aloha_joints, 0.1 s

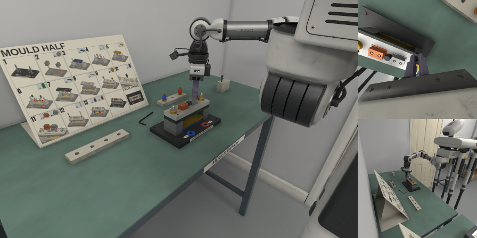R joints 86 99 -87 124 -81 87 -2, 605 -155 99, 1 0 -100, 65 -76 0, 9. Torso joints 674. Base. Camera 137 403 418, 60 -62 -51, -70 -71 4
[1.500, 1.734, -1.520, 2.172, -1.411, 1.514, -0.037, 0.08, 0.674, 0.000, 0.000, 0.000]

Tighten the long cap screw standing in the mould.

[1.501, 1.757, -1.536, 2.160, -1.393, 1.492, 0.323, 0.00, 0.673, 0.000, 0.000, 0.000]
